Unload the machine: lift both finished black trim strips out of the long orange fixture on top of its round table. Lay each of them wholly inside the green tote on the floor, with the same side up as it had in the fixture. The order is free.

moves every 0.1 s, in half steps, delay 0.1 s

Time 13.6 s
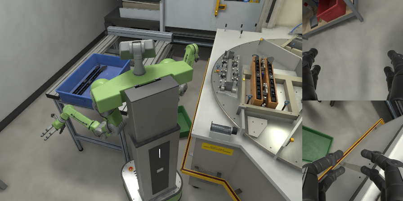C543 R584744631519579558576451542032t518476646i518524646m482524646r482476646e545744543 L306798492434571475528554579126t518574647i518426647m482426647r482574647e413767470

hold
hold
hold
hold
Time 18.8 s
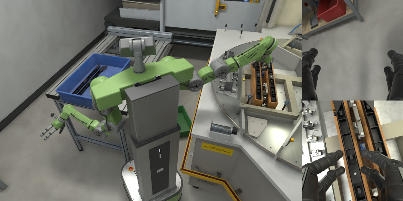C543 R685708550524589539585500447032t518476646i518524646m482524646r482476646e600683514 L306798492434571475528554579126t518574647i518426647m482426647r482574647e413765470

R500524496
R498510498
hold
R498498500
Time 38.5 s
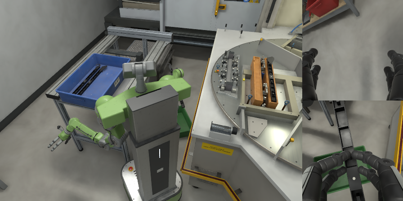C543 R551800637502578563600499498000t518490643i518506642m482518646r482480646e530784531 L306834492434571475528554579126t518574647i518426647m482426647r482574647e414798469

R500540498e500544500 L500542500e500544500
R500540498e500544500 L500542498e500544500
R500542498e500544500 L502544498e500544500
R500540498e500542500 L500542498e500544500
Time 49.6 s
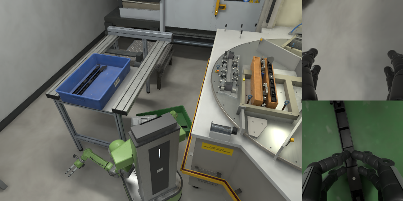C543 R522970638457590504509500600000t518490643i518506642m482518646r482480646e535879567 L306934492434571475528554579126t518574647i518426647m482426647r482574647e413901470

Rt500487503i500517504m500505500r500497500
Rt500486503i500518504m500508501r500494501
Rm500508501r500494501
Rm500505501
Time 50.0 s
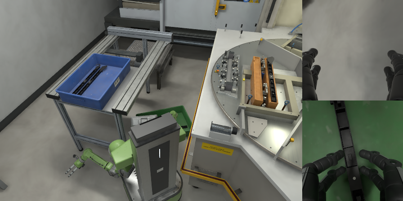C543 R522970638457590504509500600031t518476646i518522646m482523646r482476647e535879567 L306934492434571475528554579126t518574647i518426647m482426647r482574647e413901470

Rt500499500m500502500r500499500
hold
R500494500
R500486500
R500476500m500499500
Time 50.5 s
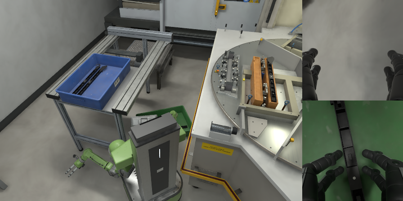C543 R522969638457590504509500600036t518474647i518526647m482527647r482474647e535879567 L306934492434571475528554579126t518574647i518426647m482426647r482574647e413901470

R500462500
R503454506506500498500
R511452517516500495500
R516456525523502492500
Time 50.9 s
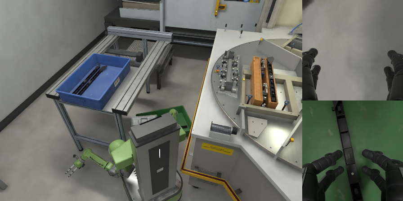C543 R523961639458591507510496599036t518474647i518526647m482526647r482474647e534883563 L306934492434571475528554579126t518574647i518426647m482426647r482574647e413901470

R519464532529504486500
R521470534532504483500
R521472532532502481500
R522472530530502478500
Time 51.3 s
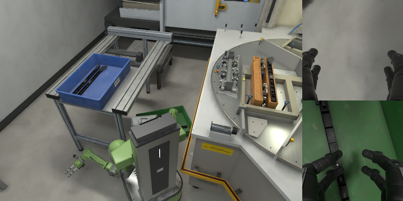C543 R528953647470591530510472595036t518474647i518526647m482526647r482474647e532890553 L306934492434571475528554579126t518574647i518426647m482426647r482574647e413901470

R522474524528502476500
R522472520526504474500
R523470518523504470500
R523468514519504467500
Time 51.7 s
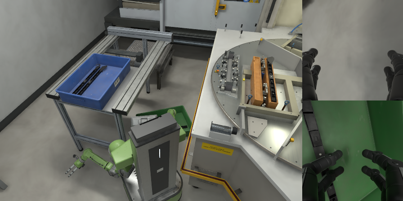C543 R534948652489588547504453588036t518474647i518526647m482526647r482474647e529894547 L306934492434571475528554579126t518574647i518426647m482426647r482574647e413901470

R523468510517502467500
R524468506513502465500
R524470504509504465500
R522470502507504468500
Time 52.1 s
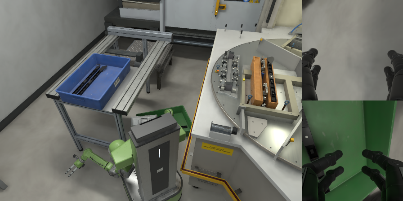C543 R539941654509583555494446584036t518474647i518526647m482526647r482474647e526896544 L306934492434571475528554579126t518574647i518426647m482426647r482574647e413901470

R518472497504504472500
R516474497502504476500
R512482497500502480500
R508486497499502486500
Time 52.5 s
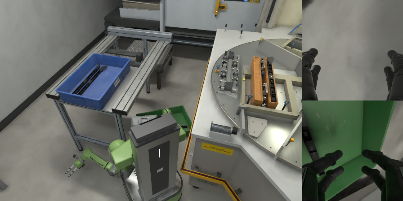C543 R543936654526579556485446583036t518474647i518526647m482526647r482474647e524897542 L306934492434571475528554579126t518574647i518426647m482426647r482574647e413901470

hold
hold
R500500500
hold
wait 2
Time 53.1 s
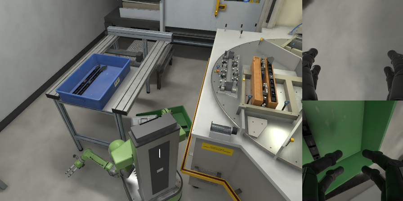C543 R544935654530578555483447583036t518474647i518526647m482526647r482474647e523897543 L306934492434571475528554579126t518574647i518426647m482426647r482574647e413901470

R500502500
hold
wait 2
R500496498
R500492498e500498500 L500494498e500496500
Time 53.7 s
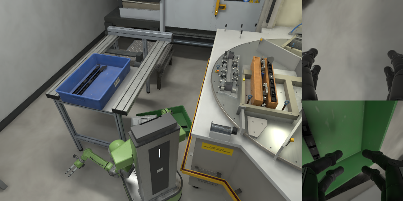C543 R544935654530578555483447583036t518474647i518526647m482526647r482474647e523897543 L306934492434571475528554579126t518574647i518426647m482426647r482574647e413901470

R500486500e500490500 L500486498e500488500
R500480500e500480500 L500480500e500480500
R500474500e500472500 L500474500e500474500
R500468500e500470500 L500468500e500470500
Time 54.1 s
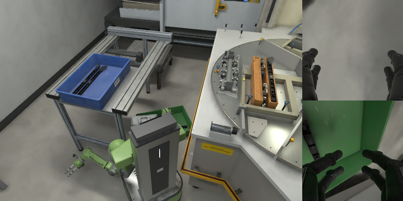C543 R544932653530578556483447583036t518474647i518526647m482526647r482474647e523893543 L306931492434571475528554579126t518574647i518426647m482426647r482574647e413897469

R500460500e500470502 L500460500e500468500
R500458500e500470502 L500460500e500468500
R500464500e500470502 L500464500e500470500
R500470500e500470500 L500470500e500472500
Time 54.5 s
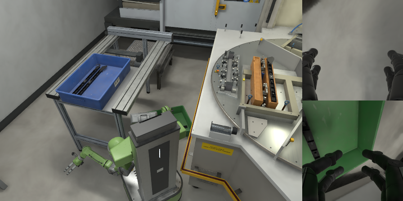C543 R544925654530578556483447583036t518474647i518526647m482526647r482474647e523888543 L306923492434571476528554579126t518574647i518426647m482426647r482574647e413891470

R500472500e500470500 L500472500e500474500
R500470498e500472500 L502472498e500472500
R500468498e500472500 L500470498e500472500
R500470500e500472500 L500470500e500470500
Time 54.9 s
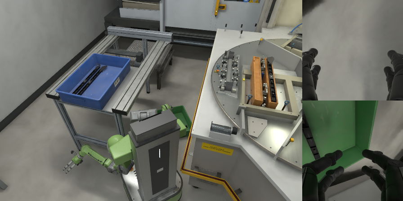C543 R544918654530578555483447583036t518474647i518526647m482526647r482474647e523882543 L306917492434571475528554579126t518574647i518426647m482426647r482574647e413885470

R500470500e500470500 L500470500e500472500
R500470500e500470500 L500470500e500472500
R500472500e500472500 L500472500e500470500
R500472500e500472500 L500472500e500470500
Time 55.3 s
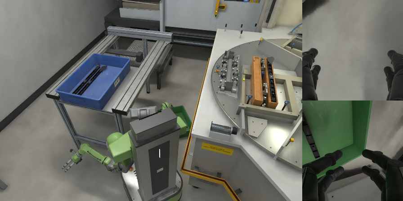C543 R544912654530578555483447583036t518474647i518526647m482526647r482474647e523875543 L306911492434571475528554579126t518574647i518426647m482426647r482574647e413879470

R500470498e500472500 L500472500e502472500
R500470498e500472500 L500470498e500472500
R500470500e500470500 L500470498e500472500
R500468500e500470500 L500470500e500470500
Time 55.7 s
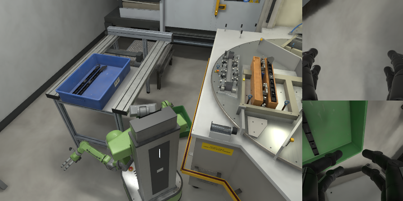C543 R544906653530578555483447583036t518474647i518526647m482526647r482474647e523869543 L306905492434571475528554579126t518574647i518426647m482426647r482574647e413873470

R500468500e500470500 L500470500e500470500
R500468500e500470500 L502470500e500472500
R500468498e500470500 L500468500e500472500
R500468498e500470500 L500468500e500470500
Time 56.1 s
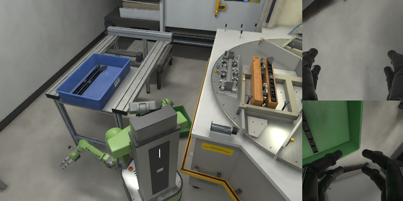C543 R544899654530578556483447583036t518474647i518526647m482526647r482474647e523863543 L306898492434571475528554579126t518574647i518426647m482426647r482574647e413867470

R502468500e500470502 L500468498e500468500
R502470500e500470500 L500472498e500470500
R500470500e500470500 L500470500e500472500
R500468498e500472500 L500468500e500470500
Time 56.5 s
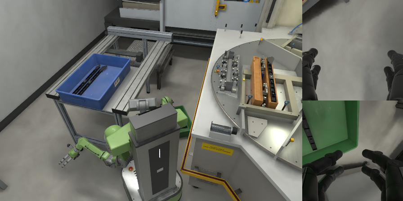C543 R544893654530578556483447583036t518474647i518526647m482526647r482474647e523856543 L306892492434571475528554579126t518574647i518426647m482426647r482574647e413860470

R500470498e500472500 L500470500e500470500
R500470500e500470500 L500472498e500472500
R500470500e500470502 L500468498e500472500
R500470500e500470500 L500470500e500472500
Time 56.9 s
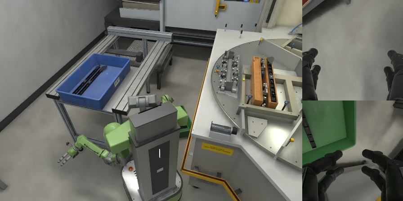C543 R544886654530578555483447583036t518474647i518526647m482526647r482474647e523849543 L306885492434571475528554579126t518574647i518426647m482426647r482574647e413852470

R500470498e500472500 L502470500e500470500
R500472498e500472500 L502472500e500472500
R500470500e500470500 L500470498e500472500
R500468500e500470502 L500470498e500470500
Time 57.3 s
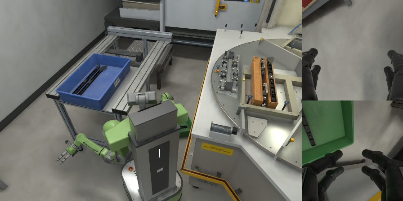C543 R544881653530578555483447583036t518474647i518526647m482526647r482474647e523844543 L306879492434571475528554579126t518574647i518426647m482426647r482574647e413848470

R500470500e500470500 L500472500e500470500
R500470498e500470500 L500472500e500470500
R500468498e500470500 L500468500e498470502
R500468500e500470500 L500468498e500470500
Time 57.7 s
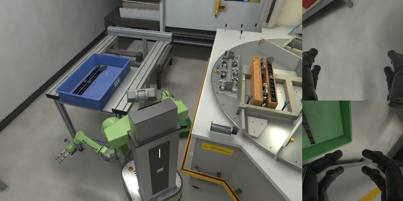C543 R544873654530578555483447583036t518474647i518526647m482526647r482474647e523836543 L306872492434571475528554579126t518574647i518426647m482426647r482574647e413840470

R500468500e500470502 L500468498e500470500
R500468500e500470500 L500468500e500470500
R500468498e500470500 L500468500e500470500
R502470498e500470500 L500470500e500472500
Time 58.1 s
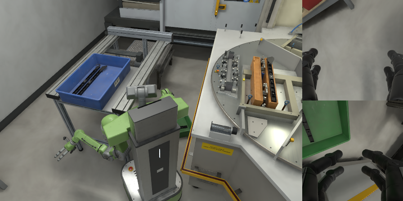C543 R544867654530578556483447583036t518474647i518526647m482526647r482474647e523829543 L306865492434571475528554579126t518574647i518426647m482426647r482574647e413833470

R502470500e500470500 L500472498e500472500
R500470500e500470500 L500470498e500470500
R500466498e500470500 L500468498e500470500
R500468498e500472500 L502468500e500470500
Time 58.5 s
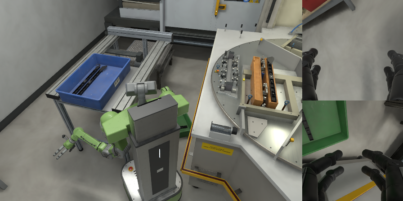C543 R544861654530578555483447583036t518474647i518526647m482526647r482474647e523825543 L306860492434571475528554579126t518574647i518426647m482426647r482574647e413828470

R500472500e500472500 L502472500e500472500
R500472500e500470500 L500474500e500472500
R500470498e500470500 L500470498e498472500
R500468498e500472500 L500468498e500470500
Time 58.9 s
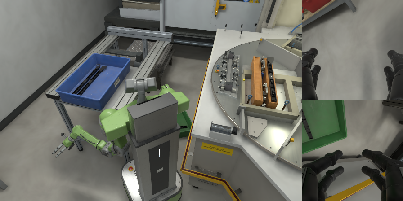C543 R544854654530578555483447583036t518474647i518526647m482526647r482474647e523817543 L306853492434571475528554579126t518574647i518426647m482426647r482574647e413821470

R500468500e500472502 L500470498e500470500
R500470500e500470500 L500472500e500472500
R500470498e500470500 L500470500e498472502
R500470498e500472500 L500470500e500472500
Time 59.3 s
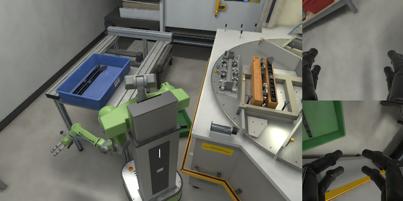C543 R544849654530578556483447583036t518474647i518526647m482526647r482474647e523812543 L306848492434571475528554579126t518574647i518426647m482426647r482574647e413816470

R500470500e500472500 L500470498e500472500
R500472500e500472500 L502472498e500472500
R502470498e500472500 L500470498e500472500
R502470498e500472500 L500472500e498472502
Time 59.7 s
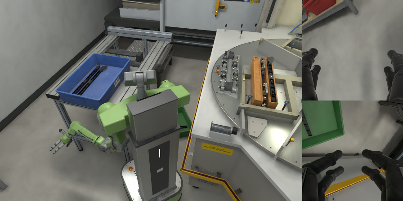C543 R544843654530578556483447583036t518474647i518526647m482526647r482474647e523806543 L306841492434571475528554579126t518574647i518426647m482426647r482574647e413810470

R500472500e500472500 L500472500e500472500
R500474500e498472500 L500474498e500472500
R500478498e498474498 L500478498e502474498
R500484498e498478498 L500486500e502478500
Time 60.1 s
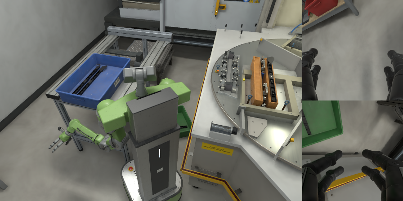C543 R544836654530578556483447583036t518474647i518526647m482526647r482474647e523799543 L306835492434571475528554579126t518574647i518426647m482426647r482574647e413802469

Re500488500 Le502488500
hold
L502498498
hold
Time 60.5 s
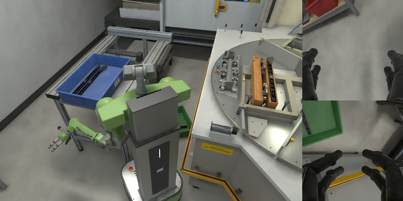C543 R544835654530578555483447583036t518474647i518526647m482526647r482474647e523797542 L306834492434571475528554579126t518574647i518426647m482426647r482574647e413801469

hold
hold
R500496498e500496500 L500496498e500498500
R500490498e500492500 L500490500e500494500
R500484500e500486500 L500484500e500486500
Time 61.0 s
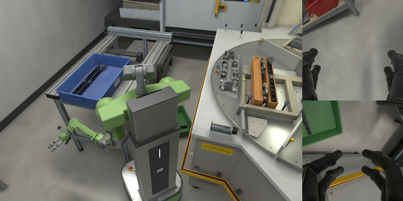C543 R544835653530578555483447583036t518474647i518526647m482526647r482474647e523796542 L306834492434571475528554579126t518574647i518426647m482426647r482574647e414800469

R500478500e500478502 L500478498e500478500
R502470500e500472500 L500472498e500474500
R502464498e500472500 L500466498e500472500
R500460498e500472502 L500460500e498470502
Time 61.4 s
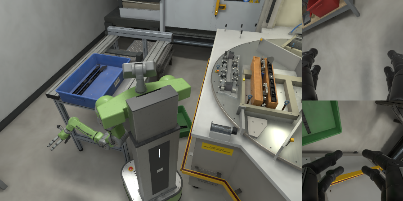C543 R544831654530578556483447583036t518474647i518526647m482526647r482474647e523793542 L306829492434571475528554579126t518574647i518426647m482426647r482574647e414797469

R500464500e500472502 L500466500e498472500
R500472500e500472500 L500472500e500474500
R500472498e500472500 L500472498e500472500
R500470498e500472500 L500470498e500470500
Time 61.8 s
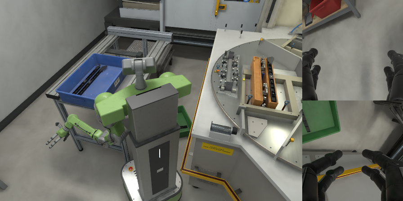C543 R544824654530578556483447583036t518474647i518526647m482526647r482474647e523787543 L306822492434571475528554579126t518574647i518426647m482426647r482574647e413790470

R500468498e500472500 L502470498e500472500
R500472498e500472500 L500472498e500474500
R500472498e500472502 L500472500e500472500
R500472500e500472500 L500472500e500472500
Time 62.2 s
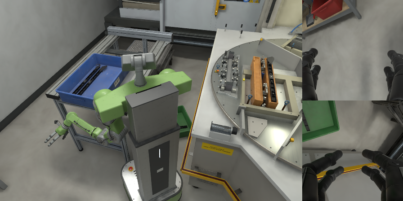C543 R544817654530578556483447583036t518474647i518526647m482526647r482474647e523781543 L306816492434571475528554579126t518574647i518426647m482426647r482574647e413784470

R500470500e500472500 L500472498e500472500
R500472498e500472500 L500472498e500474500
R500472498e500472500 L502472498e500474500
R502470498e500472500 L500470500e500472500
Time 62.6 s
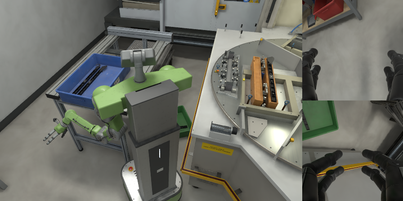C543 R544811654530578556483447583036t518474647i518526647m482526647r482474647e523775543 L306810492434571475528554579126t518574647i518426647m482426647r482574647e413778470

R502470500e500472500 L500470500e500472500
R500470500e500472502 L500470498e500472500
R500472498e498472500 L500474498e500474500
R500472498e500472500 L500474498e500472500
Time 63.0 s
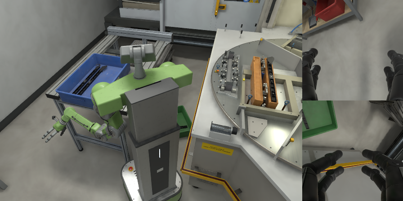C543 R544805654530578555483447583036t518474647i518526647m482526647r482474647e523769543 L306804492434571475528554579126t518574647i518426647m482426647r482574647e413772470

R500470498e500472500 L500470498e500472500
R500470498e500472500 L502472498e500472500
R500472498e500472500 L502472500e500472500
R502470498e500472500 L500470500e500472500
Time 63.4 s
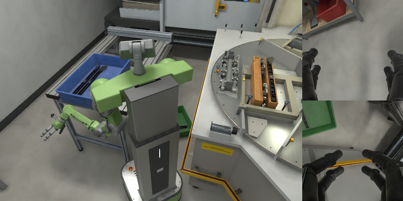C543 R544799654530578555483447583036t518474647i518526647m482526647r482474647e523761543 L306798492434571475528554579126t518574647i518426647m482426647r482574647e413765469

R502470500e500472502 L500470498e500472500
R500470500e500472502 L500470498e500472500
R500472498e498472500 L500472498e500474500
R500474498e498472500 L500474498e500474500
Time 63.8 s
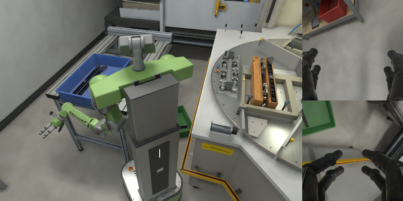C543 R544793654530578555483447583036t518474647i518526647m482526647r482474647e523757543 L306792492434571475528554579126t518574647i518426647m482426647r482574647e413760469

R500472498e500472500 L500472498e500472500
R500468498e500472502 L500470498e500472500
R500470498e500472500 L502470500e500472500
R500470498e500472500 L502470500e500472500
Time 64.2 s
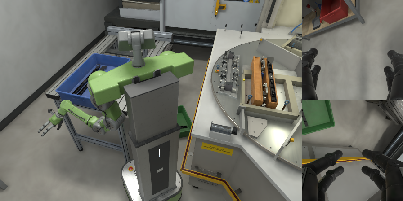C543 R544787654530578555483447583036t518474647i518526647m482526647r482474647e523751543 L306786492434571475528554579126t518574647i518426647m482426647r482574647e413754470

R500470498e500472502 L500472498e500472500
R500472500e500472502 L500474498e500474500
R502472500e500472502 L500472498e500474500
R502472498e500474500 L500472498e500474500
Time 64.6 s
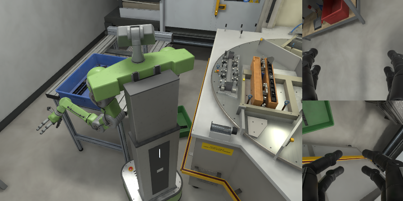C543 R544782654530578555483447583036t518474647i518526647m482526647r482474647e523745543 L306780492434571475528554579126t518574647i518426647m482426647r482574647e413749469

R500474498e500474500 L500474498e500474500
R500472498e498474500 L500472498e500474500
R500470498e500474500 L500472500e500474500
R500474498e500474500 L502474498e500474500
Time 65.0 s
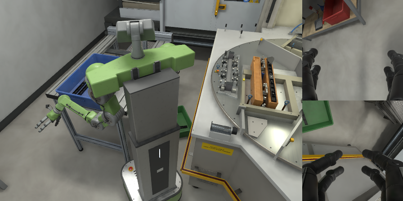C543 R544776654530578555483447583036t518474647i518526647m482526647r482474647e523739543 L306774492434571475528554579126t518574647i518426647m482426647r482574647e413743469

R500474498e500472500 L502472498e500474500
R500472498e500472500 L500472498e500472500
R502470498e500472502 L500472500e498472500
R502470498e500472502 L500472498e500472500
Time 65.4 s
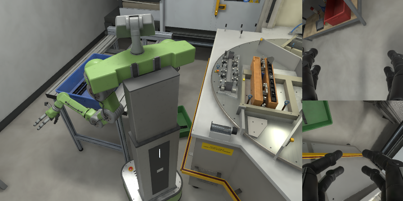C543 R544770654530578555483447583036t518474647i518526647m482526647r482474647e523733543 L306769492434571475528554579126t518574647i518426647m482426647r482574647e413737469

R500472500e500472502 L500472498e500472500
R500472498e498472502 L500472498e500474500
R500470498e500472500 L500472498e500474500
R500470498e500472500 L500470498e500472500
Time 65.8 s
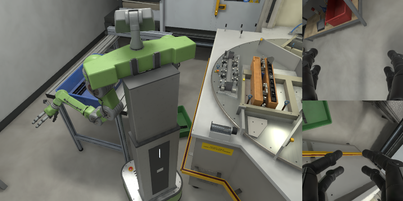C543 R544764654530578555483447583036t518474647i518526647m482526647r482474647e523727543 L306763492434571475528554579126t518574647i518426647m482426647r482574647e413731469

R500472498e500472502 L502472498e500472500
R500472498e500472502 L502472498e500474500
R502472498e500472502 L500472500e500474500
R502472498e500474502 L500472500e498472502
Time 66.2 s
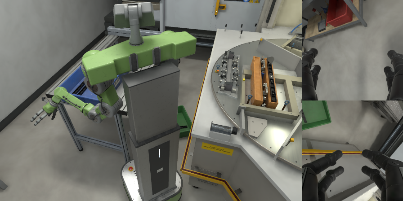C543 R544758654530578555483447583036t518474647i518526647m482526647r482474647e523720543 L306756492434571475528554579126t518574647i518426647m482426647r482574647e413724469

R500472498e500474502 L500474498e500474500
R500472498e498474502 L500474498e500474500
R500472498e500474500 L500472498e500474500
R500474498e500474502 L502474498e500474500
